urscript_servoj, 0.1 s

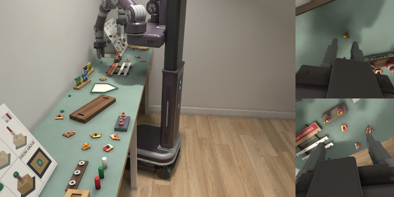R joints 5 16 23 125 0 16 0, 339 -215 222, 0 0 -100, -10 -100 0, 94. L joints -32 62 27 55 0 35 18, 470 -71 60, 0 0 -100, -24 -97 0, 32. Torso joints 841. Base. Camera -515 1622 678, 29 -84 -46, -94 -33 1
servoj([0.0917, 0.2795, 0.4095, 2.1784, 0.0048, 0.2745, 0.0010]) # right
rq_move(0) # right
servoj([-0.5648, 1.0841, 0.4780, 0.9657, 0.0008, 0.6119, 0.3206]) # left
rq_move(167) # left
set_torso([0.841])
set_base([0.000, 0.000, 0.0000])

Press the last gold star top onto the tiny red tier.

servoj([0.0917, 0.2799, 0.4094, 2.1780, 0.0068, 0.2752, -0.0009]) # right
servoj([-0.5723, 1.1077, 0.4639, 0.9414, 0.0076, 0.6189, 0.3225]) # left
set_base([0.000, 0.000, -0.0002])
